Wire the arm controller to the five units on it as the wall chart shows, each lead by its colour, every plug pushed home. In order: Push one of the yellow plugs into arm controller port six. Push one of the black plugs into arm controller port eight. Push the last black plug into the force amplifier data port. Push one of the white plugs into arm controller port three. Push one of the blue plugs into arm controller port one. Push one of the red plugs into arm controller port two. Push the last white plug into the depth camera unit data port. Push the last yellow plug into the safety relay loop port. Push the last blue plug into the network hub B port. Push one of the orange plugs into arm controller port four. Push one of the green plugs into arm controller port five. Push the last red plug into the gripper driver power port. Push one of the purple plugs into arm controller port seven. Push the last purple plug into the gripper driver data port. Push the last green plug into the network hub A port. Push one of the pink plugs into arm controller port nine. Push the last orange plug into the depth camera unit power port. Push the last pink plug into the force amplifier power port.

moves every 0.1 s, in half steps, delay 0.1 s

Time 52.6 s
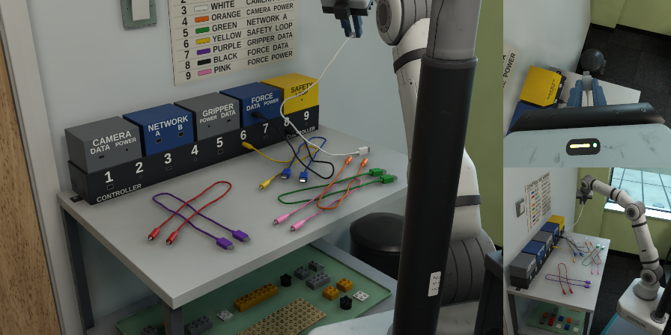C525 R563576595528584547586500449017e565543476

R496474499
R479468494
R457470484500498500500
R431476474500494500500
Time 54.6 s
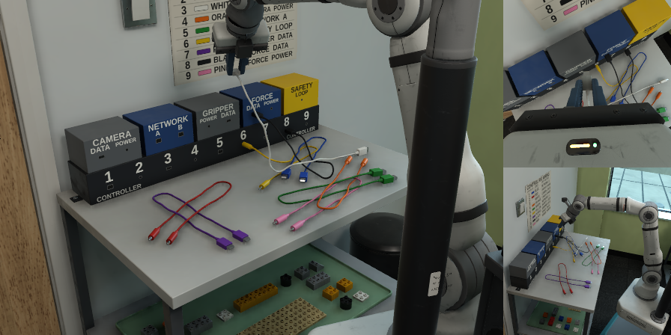C525 R488589553484583553596500530017e556534449

R437584455498466501500
R440586458500470500500
R443590459500476500500
R447592466500480500500
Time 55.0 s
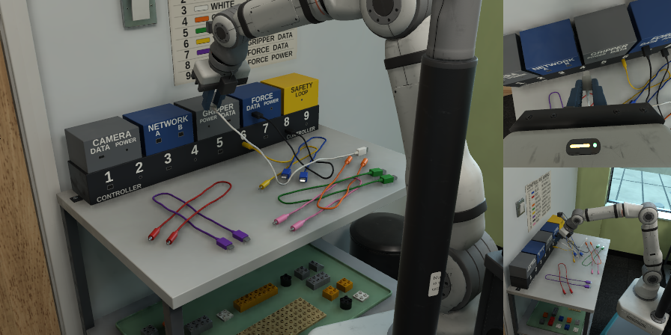C525 R475606543472583547586500551017e553534449

R447594473498484501500
R448596483498490501500
R451594490500494500500
R456580501
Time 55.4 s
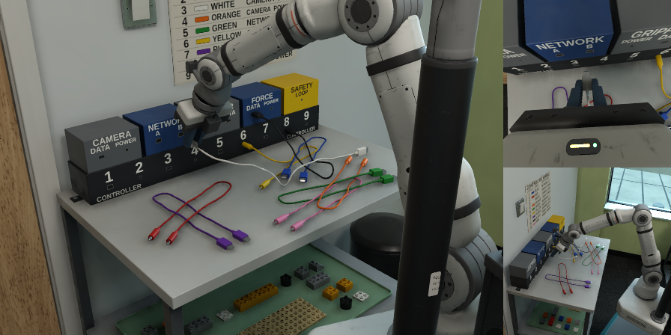C525 R464626538467584543579500561017e546538454

R463564508
R474544510
R483528507
hold
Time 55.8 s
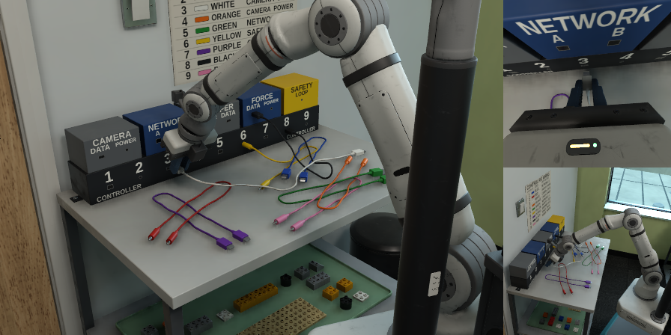C525 R456641539466584543579500562017e536544461

R498502501
hold
hold
hold
R499500504
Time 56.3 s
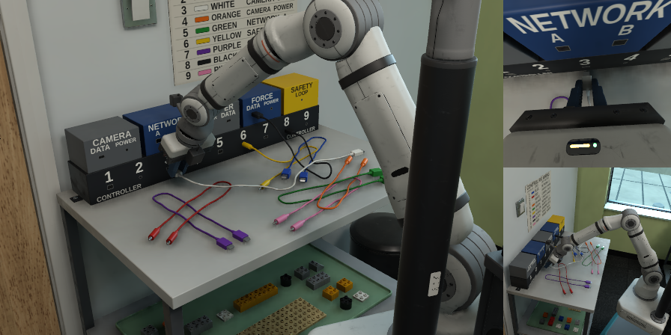C525 R455642539466584543579500562017e535544461

R496500508
R494500508
R494498508
R496498508
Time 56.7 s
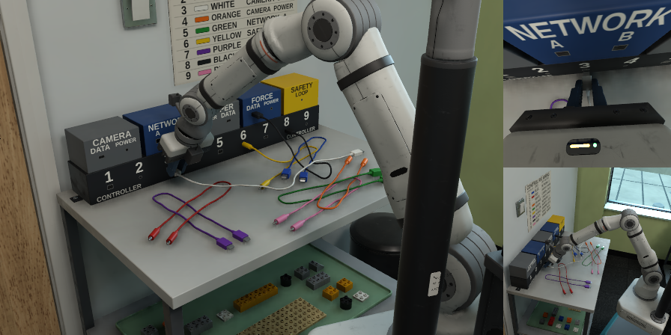C525 R454642541466584543579500562017e535545462

R494500508
R494500508
R493500511
R491500511501500502500
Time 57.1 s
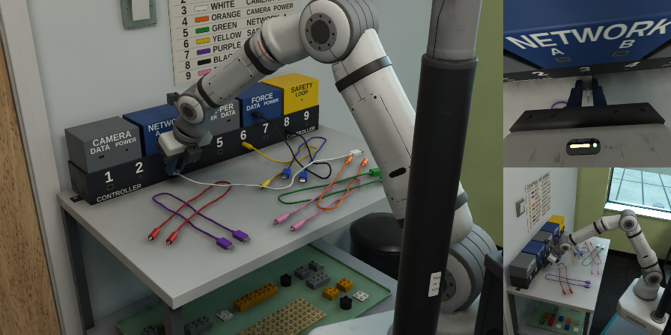C525 R453642542466584543579500562017e534546463

R492500513
R490500516
R490500516
hold
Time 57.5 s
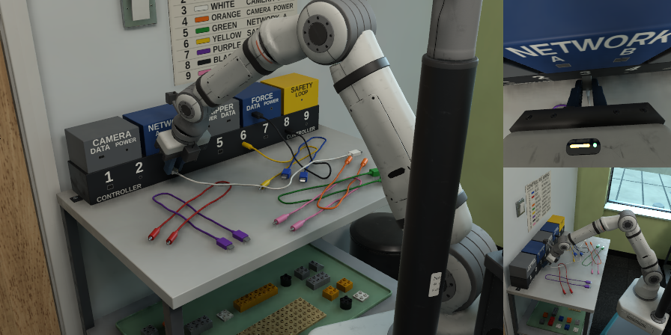C525 R452642543466584542578501562017e533546464

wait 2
R495500506503500501500
R498500501500500500515
R500500500500500500511
hold
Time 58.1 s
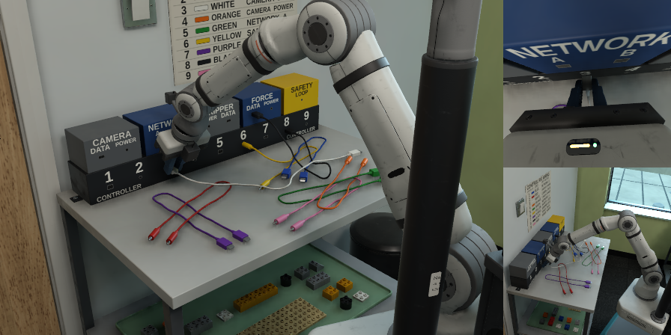C525 R452642543466584542578501562017e533547464

hold
R500496500
R500486500
R502470499
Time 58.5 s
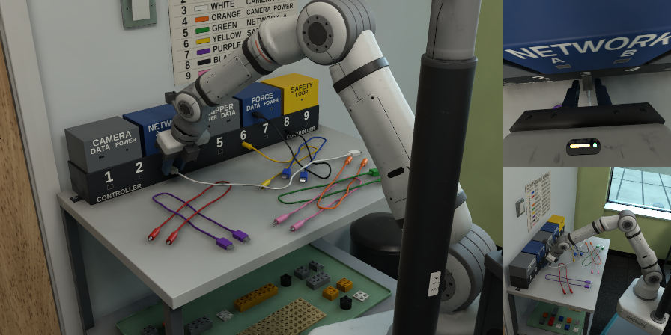C525 R452642543466584542578501562028e533546464

R506444498500498500500
R511422496500494500500
R521410493500486500500
R535412491497476499500
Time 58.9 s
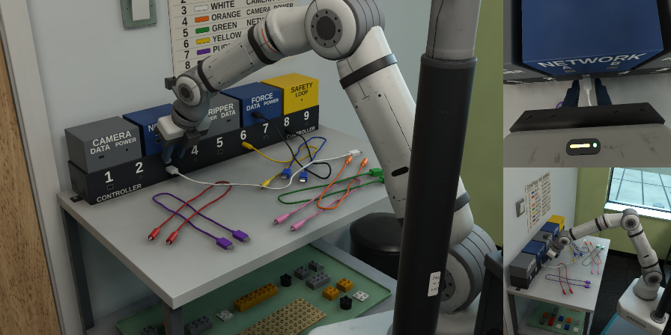C525 R454629542465584541576500565028e539542459

R545426490497468497500
R549444491497464497500
R549464491496462495500
R549474491496462495500
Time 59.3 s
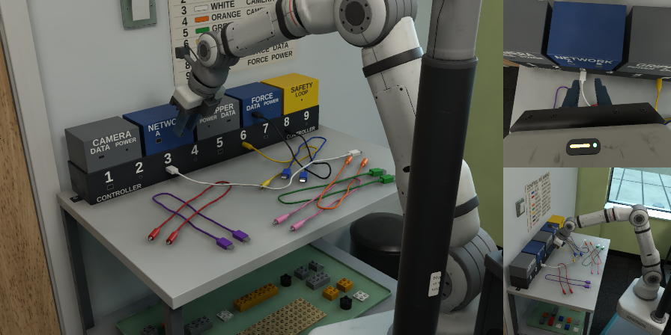C525 R463615540458585531560501580028e549537456

R550484492498462494500
R550490492499462496500
R547496496499462496500
R545500496499462496500
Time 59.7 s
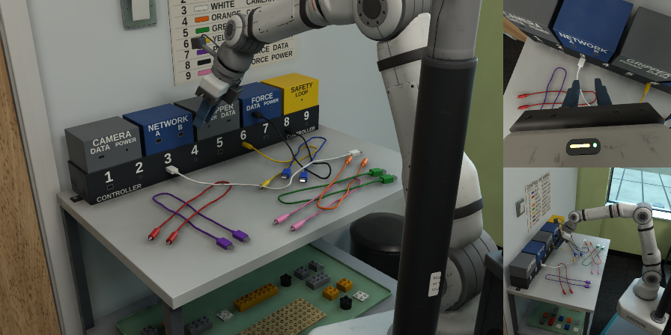C525 R472612539454587519539500592028e553536456

R545504496498462494500
R546506498498462494500
R544510499498462494500
R544512501500462494500
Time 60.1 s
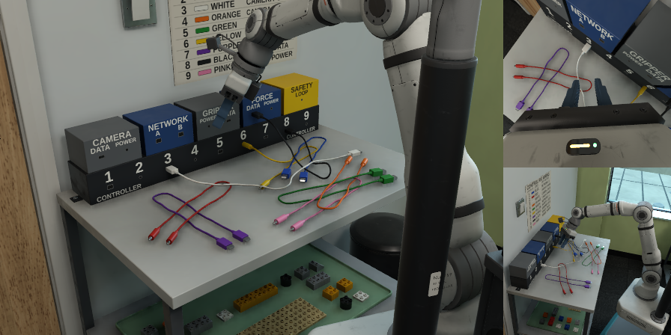C525 R482612538454588505512500599028e556536458

R542514501501462496500
R542516501501462496500
R541518504501462496500
R541518504501462496500
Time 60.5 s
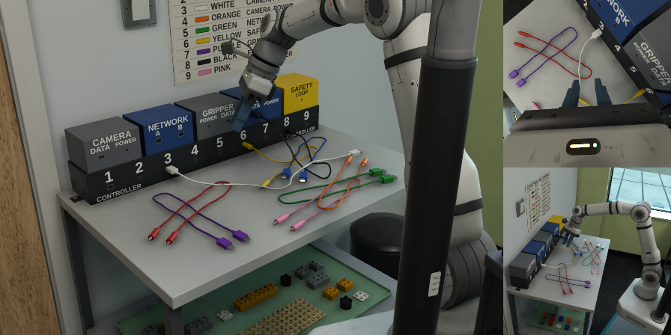C525 R491615539457590493485500599028e557537462

R539520504501464496500
R539522504503464495500
R538524507503462495500
R538524507503462495500
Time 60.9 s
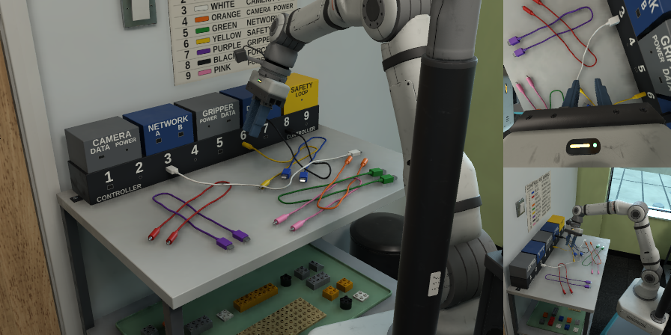C525 R500620539464591483456499590028e557540468

R536526507503462495500
R537526509503462495500
R535528512503462495500
R533530511503464497500
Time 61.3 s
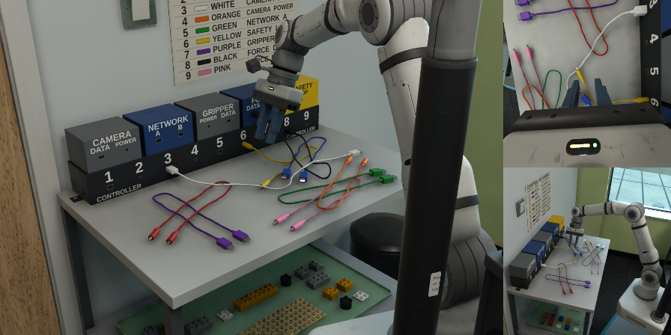C525 R507624541471593476435499576028e557542472

R531530511503464497500
R532532515505462496500
R530534516505462496500
R530532516504464499500
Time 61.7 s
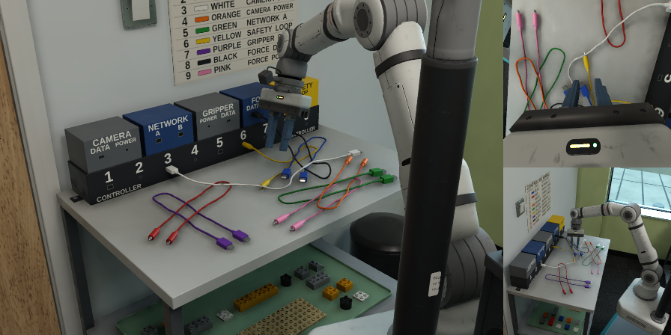C525 R513631544480594472417499556028e556545477

R526530515504468499500
R519528513504474499500
R511522509503482497500
R506514506502490499500
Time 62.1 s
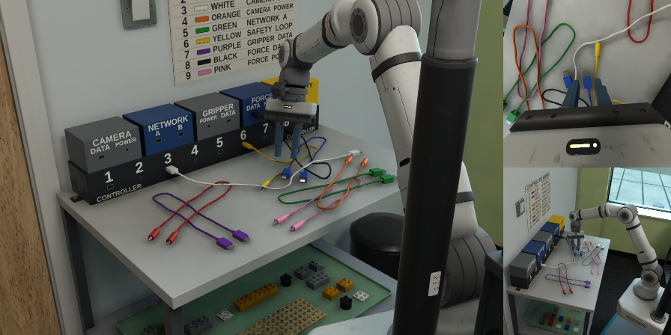C525 R519638547489595471406499533028e555549482

R503508503
hold
hold
hold
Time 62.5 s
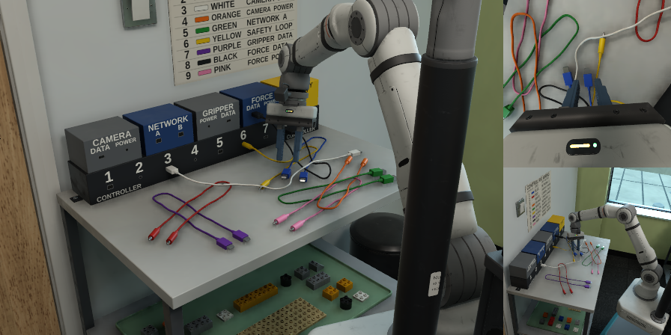C525 R520640548490595471405499531028e555549483

R500504500496498499500
R500512500492498501500
R498516501489496504500
R497514499487496504500
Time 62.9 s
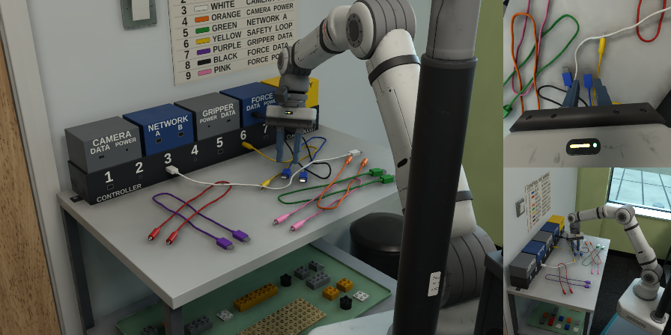C525 R520641548490594467405500530028e555550484

R498516501487496504500
R500518500490498503500
R500522500494498502500
R499522498
